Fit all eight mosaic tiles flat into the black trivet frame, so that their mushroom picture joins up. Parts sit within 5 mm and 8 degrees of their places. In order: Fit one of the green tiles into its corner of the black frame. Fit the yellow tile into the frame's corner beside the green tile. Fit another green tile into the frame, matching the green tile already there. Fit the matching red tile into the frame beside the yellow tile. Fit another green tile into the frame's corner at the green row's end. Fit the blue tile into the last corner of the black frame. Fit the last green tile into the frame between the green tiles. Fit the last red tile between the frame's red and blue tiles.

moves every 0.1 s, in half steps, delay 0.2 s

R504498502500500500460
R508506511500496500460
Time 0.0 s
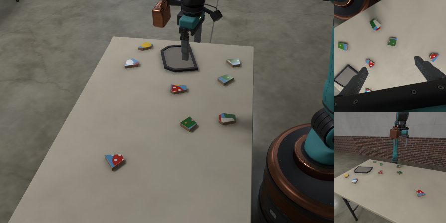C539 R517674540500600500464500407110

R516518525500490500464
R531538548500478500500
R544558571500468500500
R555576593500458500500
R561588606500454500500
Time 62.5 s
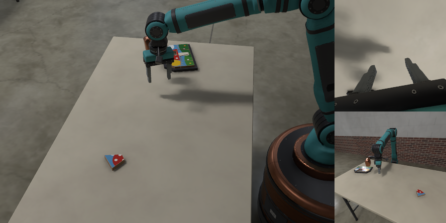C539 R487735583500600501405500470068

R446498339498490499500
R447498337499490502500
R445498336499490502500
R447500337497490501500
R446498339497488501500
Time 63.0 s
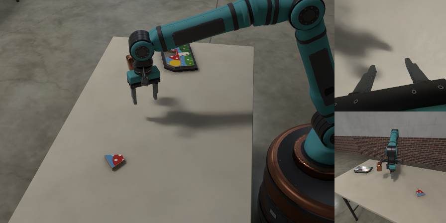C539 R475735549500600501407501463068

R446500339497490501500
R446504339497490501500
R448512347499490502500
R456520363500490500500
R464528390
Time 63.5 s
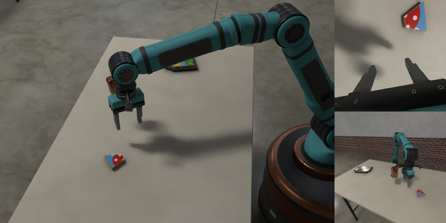C539 R464735518500600501410500457068

R474532418498496499500
R485528449497498501500
R493516476
hold
hold
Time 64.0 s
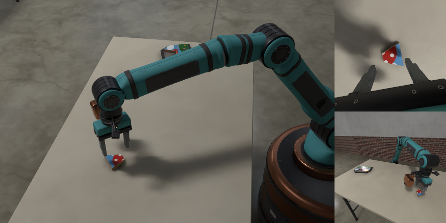C539 R454742491501600501412501452068

hold
hold
hold
R503494504
hold
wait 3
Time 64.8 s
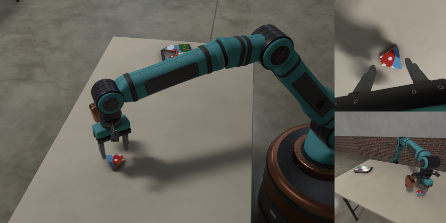C539 R454742490500600500413500451068

R505514496
R505530491
R505538491
R503532495
R503518499
hold
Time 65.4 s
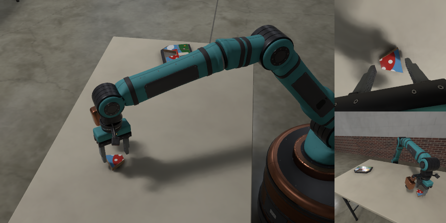C539 R454747489500600500413500451068

R502500501
R502496501500498500476
hold
hold
hold
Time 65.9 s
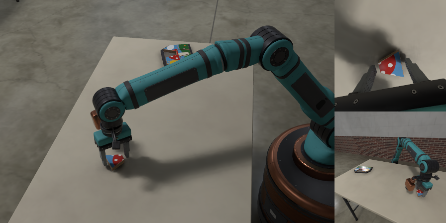C539 R454749489500600500413500451064

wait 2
R504486502500502500490
R504474505
R508452523
R513438548500502500500
R523432585500504500500
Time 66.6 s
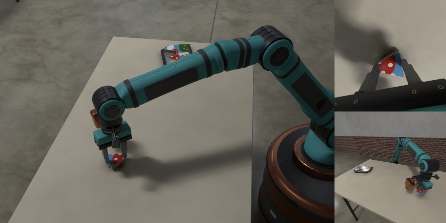C539 R455747489500600500413500451052

R530438614500508500500
R536456640500510500500
R541470652500510500500
R544484660502510501500
R544490662502510501500
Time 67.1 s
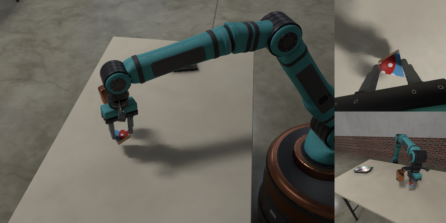C539 R459737507500600500411500455052

R543494661502510501500
R543496661500510500500
R543498661500510500500
R543496661500510500500
R542496663502510501500
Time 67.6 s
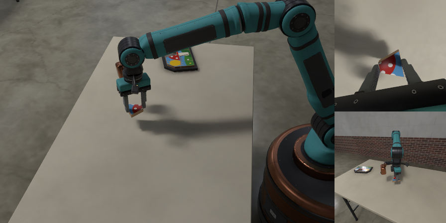C539 R469735544500600499408500462052

R543496661503510499500
R544496662503510499500
R543496661503512499500
R542496663502512501500
R542496663502510501500
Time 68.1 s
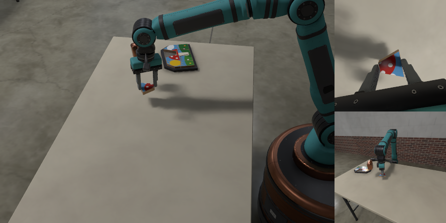C539 R477735574500600500405500468052

R543496661500510500500
R543496661500510500500
R543496661500510500500
R542498663503510499500
R542500663503510499500
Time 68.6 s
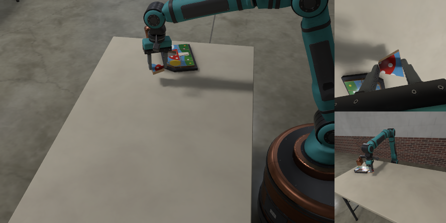C539 R486735608500600499403500476052

R542506659503510499500
R538514645500510500500
R532522626500508500500
R525528597502506501500
R518528569503504499500
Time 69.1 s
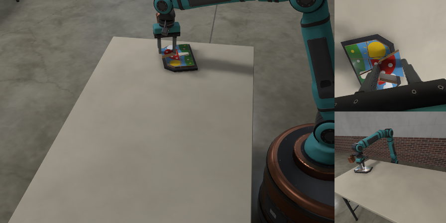C539 R496737645500600499401500484052

R511518538
hold
R501500503
hold
hold
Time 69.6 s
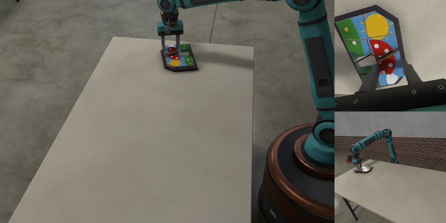C539 R499741657500600500401500486052

hold
hold
R501498498
R500498496
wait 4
R502500501
R502504501
R500508500
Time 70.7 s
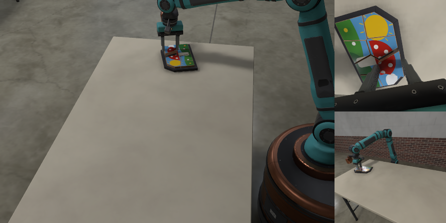C539 R499742656500600500401500486052

R501510498
R501510498
R505510498
R505508498
R504508500
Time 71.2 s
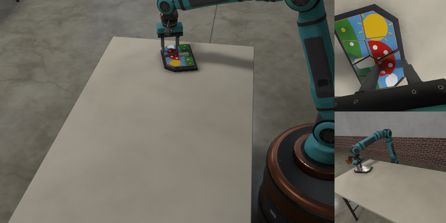C539 R499743656501600500401501486052

R503504499
hold
R501500498
hold
hold
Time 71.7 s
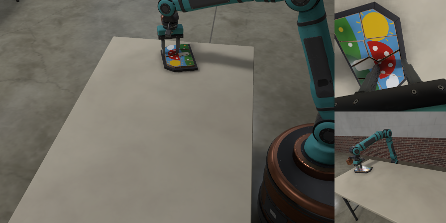C539 R499746656501600500401501486052

R503498499499500502510
R503496499499500502509
hold
hold
R500494500
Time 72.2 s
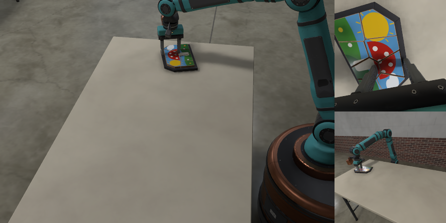C539 R499746656500600500401500486062

R500484500
R502462496500500500515
R506436492
R512410482500500500522
R518390471
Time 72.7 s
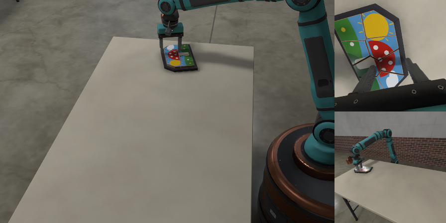C539 R499743656500600500401500486076

R524384459
R531390451
R529412454
R524436463
R514464478
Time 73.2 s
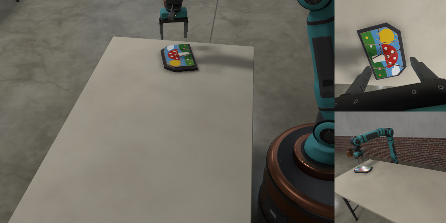C539 R503721649500600500401500486091

R507482488
R503494495
hold
hold
hold
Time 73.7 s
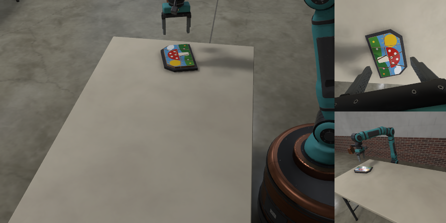C539 R505715645500600500401500486091

hold
hold
hold
hold
hold
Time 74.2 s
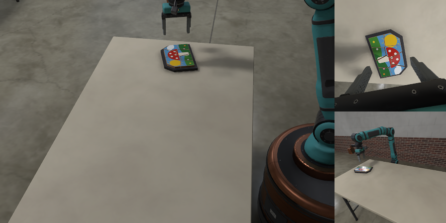C539 R506715645500600500401500486091

hold
hold
hold
hold
hold
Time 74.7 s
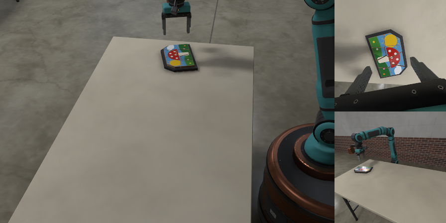C539 R506715645500600500401500486091

done
